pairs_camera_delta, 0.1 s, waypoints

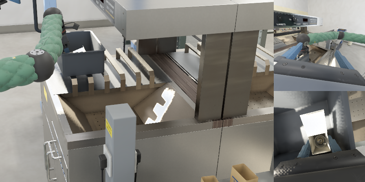R -323 -164 2169, 27 83 50, 31 41 -86, 55. L -584 -386 2062, 80 34 -50, -60 47 -65, 110. Camera 1149, 3 -90 -43

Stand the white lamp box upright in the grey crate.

R: position x=+0 y=+0 z=+0 rotation rx=-0.1 ry=-0.2 rz=+0.4 grip=+21 | L: position x=+0 y=+0 z=+0 rotation rx=+0.1 ry=+0.0 rz=+0.0
